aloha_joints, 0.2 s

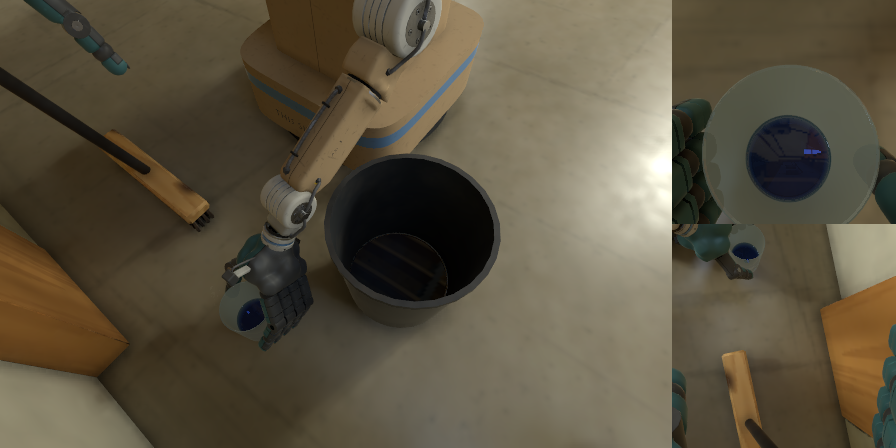R joints 53 3 105 19 -113 36, 650 -57 496, 26 31 -91, 95 -22 20, 156, tips 0 -96 181, 43 93 184, 14 93 184, -14 93 184, -43 93 184. L joints 38 8 45 0 -24 102, 678 250 82, 58 1 -81, 2 -100 0, 113, tips 0 72 180, 43 -67 184, 14 -67 184, -14 -67 184, -43 -67 184. Torso joints 87. Camera 706 548 833, -33 -34 -88, -63 77 -7
[0.655, 0.141, 0.777, 0.007, -0.422, 1.776, 0.72, 0.000, 0.072, 0.180, 0.043, -0.067, 0.184, 0.014, -0.067, 0.184, -0.014, -0.067, 0.184, -0.043, -0.067, 0.184, 0.924, 0.058, 1.839, 0.337, -1.977, 0.625, 1.00, 0.000, -0.096, 0.181, 0.043, 0.093, 0.184, 0.014, 0.093, 0.184, -0.014, 0.093, 0.184, -0.043, 0.093, 0.184, 0.087]

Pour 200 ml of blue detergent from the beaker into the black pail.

[0.633, 0.140, 0.834, 0.006, -0.456, 1.773, 0.75, 0.000, 0.073, 0.180, 0.043, -0.070, 0.184, 0.014, -0.070, 0.184, -0.014, -0.070, 0.184, -0.043, -0.070, 0.184, 0.924, 0.058, 1.839, 0.337, -1.978, 0.625, 1.00, 0.000, -0.096, 0.181, 0.043, 0.093, 0.184, 0.014, 0.093, 0.184, -0.014, 0.093, 0.184, -0.043, 0.093, 0.184, 0.087]
